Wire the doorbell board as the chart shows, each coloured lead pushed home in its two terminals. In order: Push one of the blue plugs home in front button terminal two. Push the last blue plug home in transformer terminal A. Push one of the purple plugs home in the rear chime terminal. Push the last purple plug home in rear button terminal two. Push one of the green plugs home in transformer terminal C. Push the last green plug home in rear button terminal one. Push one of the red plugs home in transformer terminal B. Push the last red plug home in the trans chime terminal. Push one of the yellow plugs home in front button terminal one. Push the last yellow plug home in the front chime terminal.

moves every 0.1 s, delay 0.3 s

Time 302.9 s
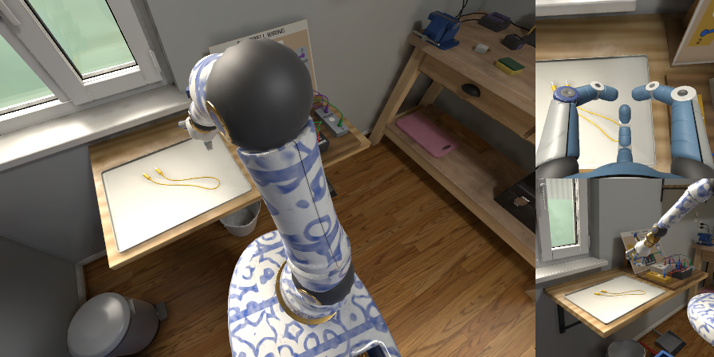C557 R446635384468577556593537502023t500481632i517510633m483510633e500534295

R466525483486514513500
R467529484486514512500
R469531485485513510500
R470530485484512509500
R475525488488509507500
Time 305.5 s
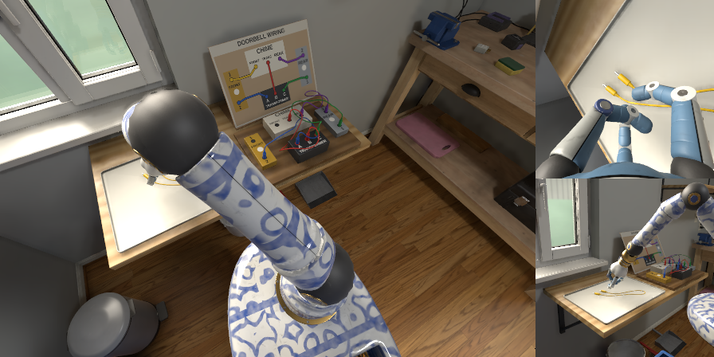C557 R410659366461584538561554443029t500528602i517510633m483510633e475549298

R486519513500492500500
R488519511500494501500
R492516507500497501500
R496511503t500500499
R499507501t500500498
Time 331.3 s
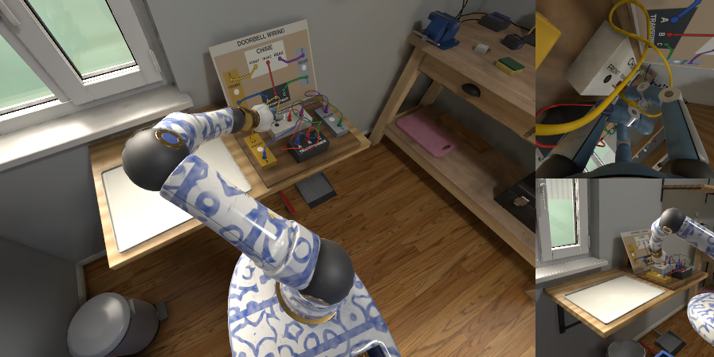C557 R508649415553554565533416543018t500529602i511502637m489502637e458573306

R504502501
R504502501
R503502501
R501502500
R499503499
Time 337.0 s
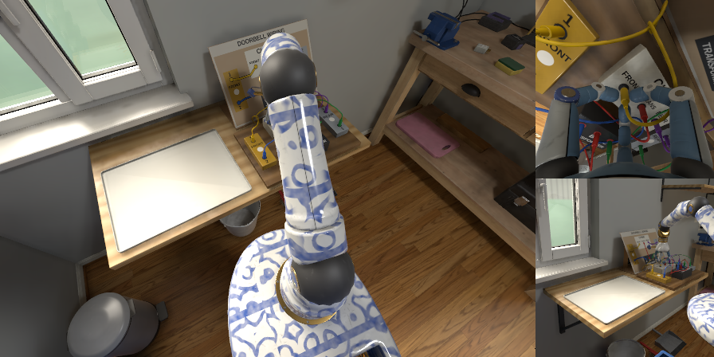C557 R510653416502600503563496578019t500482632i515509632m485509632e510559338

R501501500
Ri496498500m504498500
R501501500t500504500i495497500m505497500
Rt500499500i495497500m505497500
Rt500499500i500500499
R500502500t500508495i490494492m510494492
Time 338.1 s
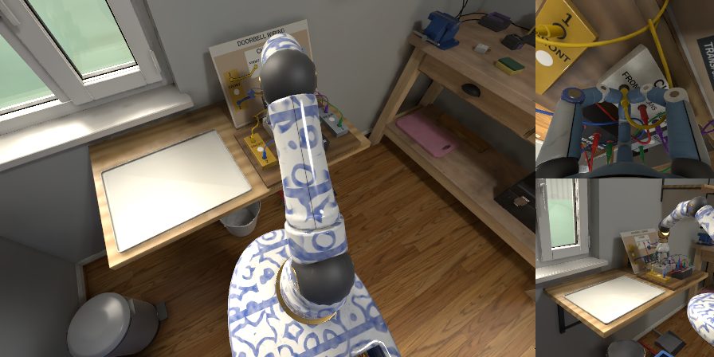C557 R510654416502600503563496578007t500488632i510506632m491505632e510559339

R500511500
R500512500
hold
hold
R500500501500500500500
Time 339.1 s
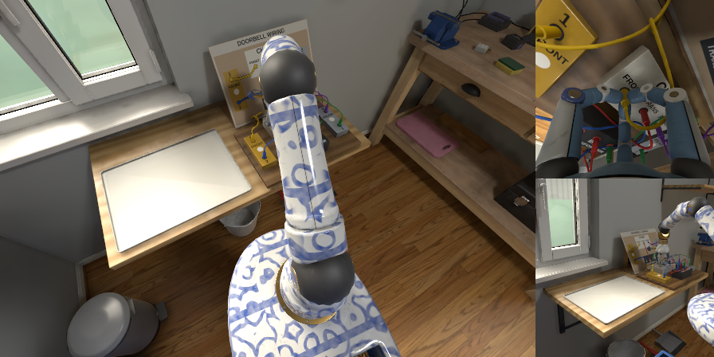C557 R510656416502600503563496578007t500489632i510506632m491505632e510560339

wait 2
Ri475485474
R500502500t500517486i478487478m521488478
R501506500499500500500t500507494i489493490m510494490
R501507500t500496499i502501498m497502498
Rt500492501i506503501m492504501
Rt500491502i507504502m491505502
Ri507504503m493504503
Rt500498501i503501501m498502501
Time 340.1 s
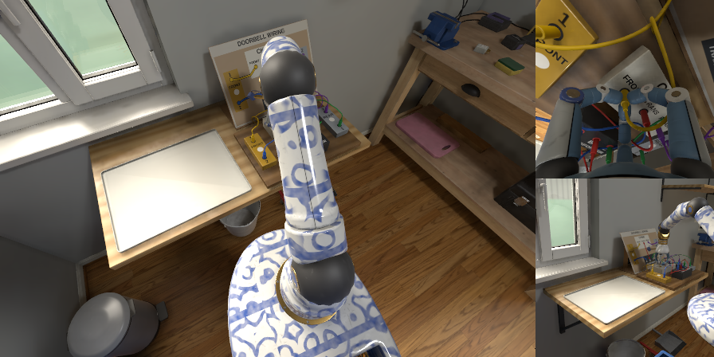C557 R510657416502600503563497578012t500485631i512507630m489506630e510560339

Rt500501500
R500499501i499499500m501500500
R500498500
R500496500m500499500
R500493500
R500486500
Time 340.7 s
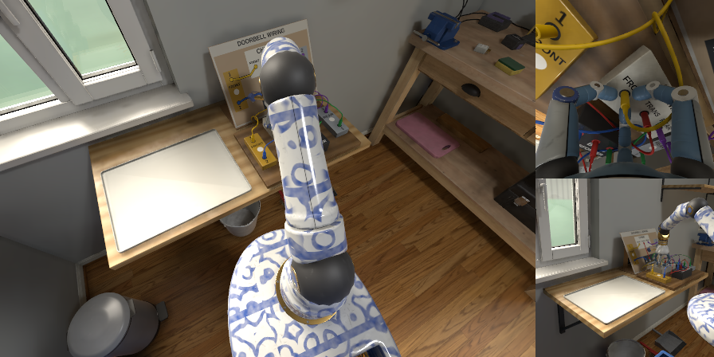C557 R510657416502600503563497578023t500481633i517510633m483510633e510560339

R500478500
R500471499
R500467498501500500500
R501465493505500501500
R502464488509500502500
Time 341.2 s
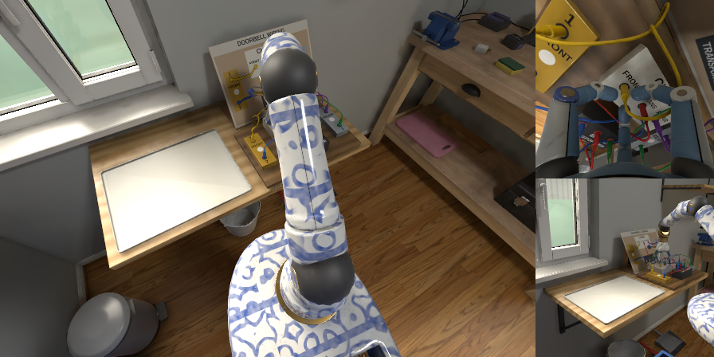C557 R510650416502600503563497578022t500481632i517509633m483509633e510557337

R502469487509500503500
R501480490507500502500
R501491495504500501500
R500496498
R500499500
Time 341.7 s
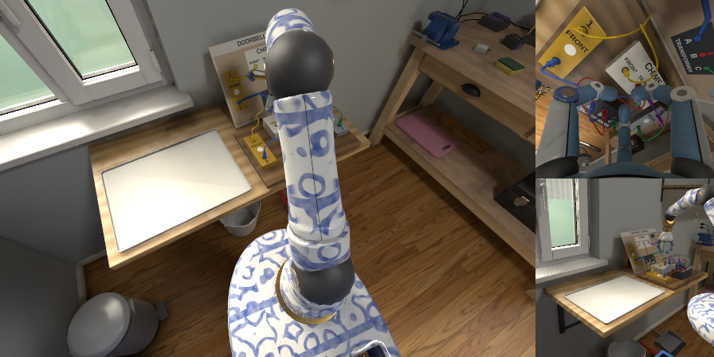C557 R511632412499599515563489577022t500481632i517509633m483509633e513544323

hold
Rt500499500i501501500m500501500
R501499497501500500500t500494500i505503500m495503500
R501498494503500500500t500488500i510506500m490506500
R501494486506500501500t500486504i514508505m486508505
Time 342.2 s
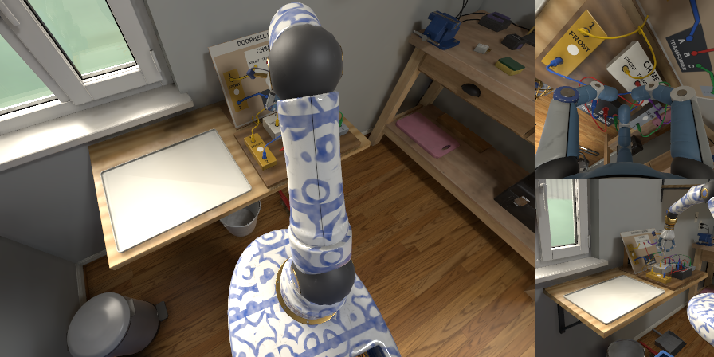C557 R511631411498598517563488577022t500481632i517509633m483509633e513543322

R502491476509499501500t500486509i515509511m485509511
R503489469512499501500t500488510
R503488468513500502500
R503488468513500502500
R504489468513500501500
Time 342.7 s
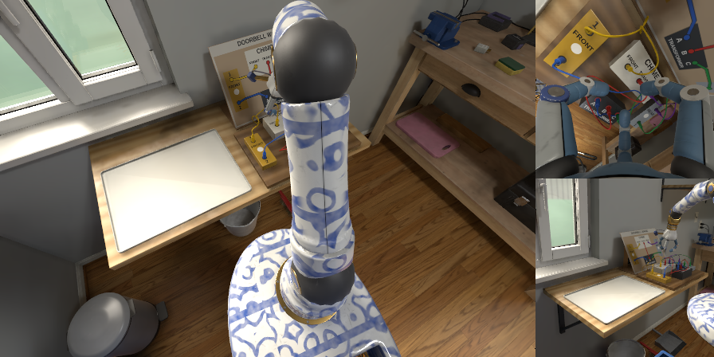C557 R512628403497596528563480575059t500464639i533519641m467519640e516534307

R503489468513500501500
R503489469512500502500
R502491475509500501500
R501494485506500500500
R501498493503500500500
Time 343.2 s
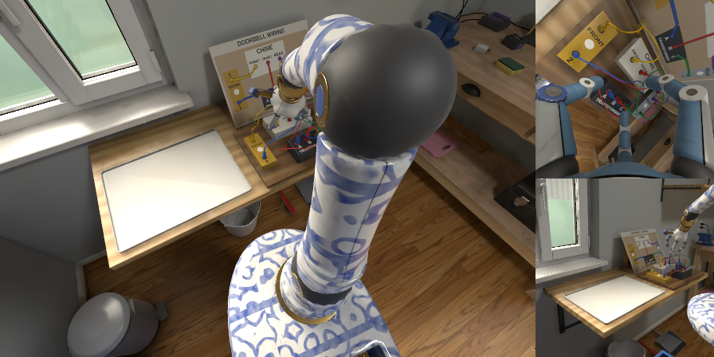C557 R513621387494585552564463568067t500458644i536521644m464521644e526527281

hold
hold
hold
hold
R500499500
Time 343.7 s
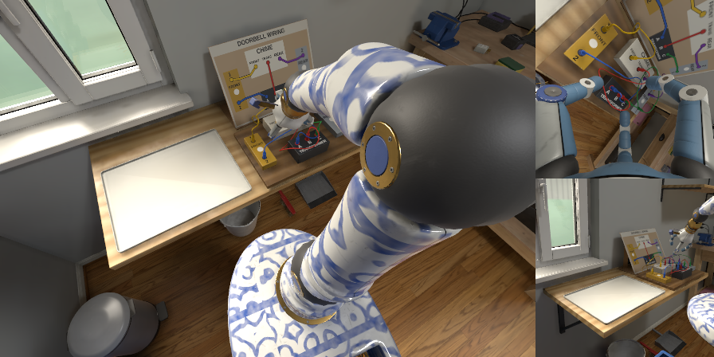C557 R514619381494581559564458564067t500458644i536521644m464521644e529527274

hold
hold
R500500500
hold
hold
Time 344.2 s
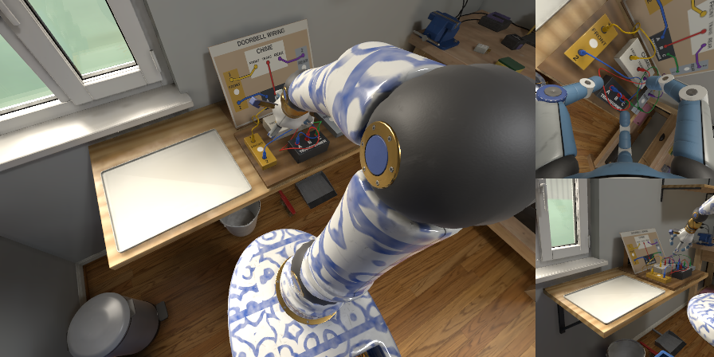C557 R514618381494581558564458565067t500458643i536521644m464521644e529527274

hold
hold
hold
hold
hold
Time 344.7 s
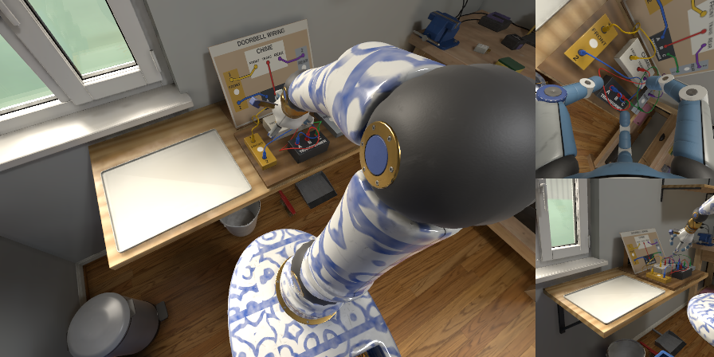C557 R514618381494581558564458565067t500458644i536521644m464521644e529527274

done
